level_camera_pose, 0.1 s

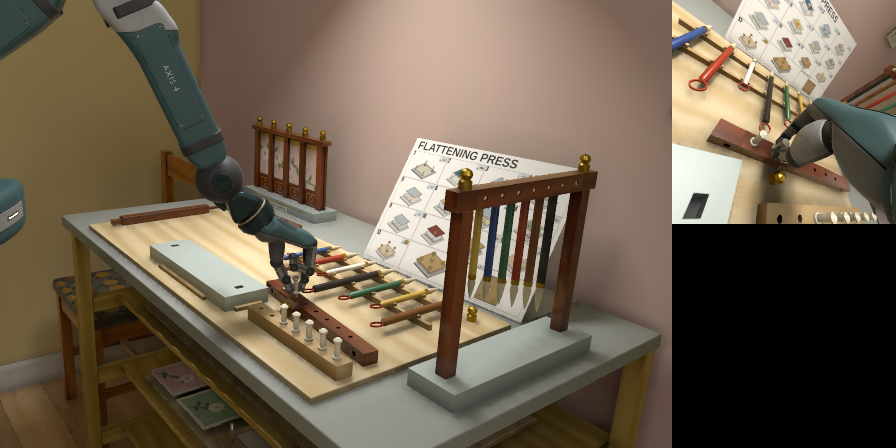R -51 408 1025, 9 100 3, 95 -10 29, 0, tips 15 38 124, 16 56 125, 6 45 63. Base. Camera 462, 1 28 96, 100 -5 0
R487602506509600503595490529000t500500500i500500500m500500500 B500500500

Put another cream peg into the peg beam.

R487606506510599504596489527000t501508498i502490496
